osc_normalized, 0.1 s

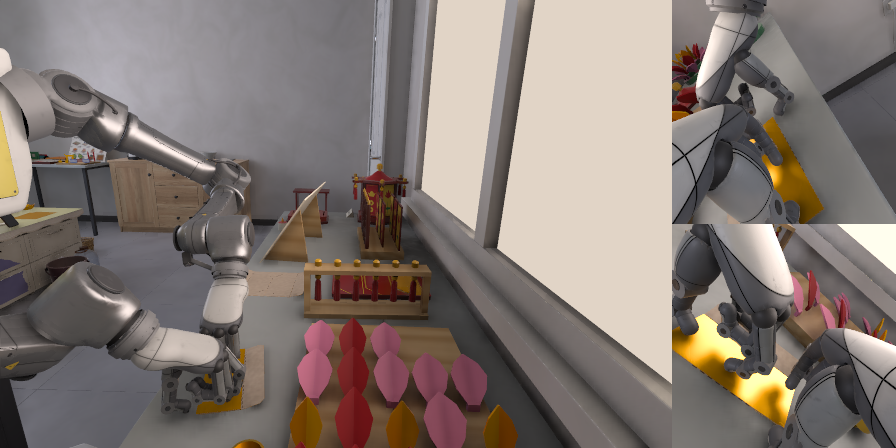R 530 51 9, 7 4 -100, 85 52 9, 26, tips 15 21 122, 17 80 123, 7 47 80, -11 44 72. L 489 140 5, 0 -1 -100, -41 91 -1, 26, tips 15 -22 122, 17 -80 123, 7 -47 80, -11 -43 72. Base. Camera 833 -303 412, -28 92 -27, 96 29 2

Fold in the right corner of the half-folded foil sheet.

[0.013, 0.004, -0.012, 0.004, -0.013, 0.014, 0.50, 0.000, 0.000, 0.000, 0.000, 0.000, 0.000, 0.000, 0.000, 0.000, 0.000, 0.000, 0.000, 0.000, 0.000, 0.000, 0.000, 0.000, 0.000, 0.46, 0.001, 0.007, -0.006, 0.000, 0.000, 0.000, 0.000, 0.000, 0.000, 0.000, 0.000, 0.000, 0.000, 0.000, 0.000]
